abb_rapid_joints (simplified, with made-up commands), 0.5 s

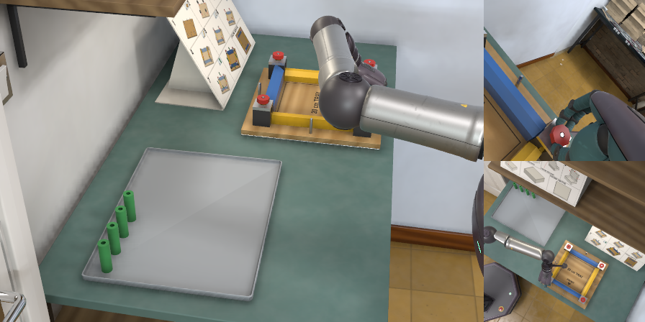R joints 14 88 -84 67 49 81 86, 356 -481 893, 1 -1 -100, -95 -30 -1, 23, tips 15 28 124, 24 66 126, 6 67 125, -10 43 56, -22 42 51. Torso joints 698. Base. Camera 401 1028 1755, 14 -81 -57, -99 -17 0
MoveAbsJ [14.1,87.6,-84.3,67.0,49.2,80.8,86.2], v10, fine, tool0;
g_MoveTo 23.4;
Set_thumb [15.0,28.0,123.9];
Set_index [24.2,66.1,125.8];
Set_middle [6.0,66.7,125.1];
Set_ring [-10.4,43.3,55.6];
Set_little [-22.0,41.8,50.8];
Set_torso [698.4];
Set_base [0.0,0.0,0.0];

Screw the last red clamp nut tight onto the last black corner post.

MoveAbsJ [29.6,87.7,-81.7,43.9,52.6,108.0,123.5], v200, fine, tool0;
g_MoveTo 7.9;
Set_thumb [18.1,44.1,119.9];
Set_index [22.3,53.7,121.9];
Set_middle [6.0,58.1,122.0];
Set_ring [-10.6,43.6,55.3];
Set_little [-21.6,41.8,50.9];
Set_base [0.1,0.0,0.0];
